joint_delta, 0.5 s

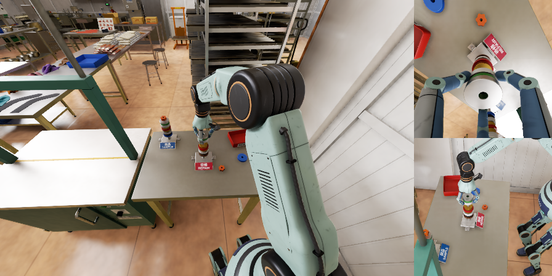R joints -2 29 85 0 59 -87, 539 21 188, -1 0 -100, 0 100 0, 50, tips 0 -33 146, 29 17 146, -29 16 146. Torso joints 268. Base. Camera 49 182 718, 65 -24 -72, -35 -94 0

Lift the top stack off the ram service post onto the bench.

R443521402493577611485t500521492i473485487m527485487
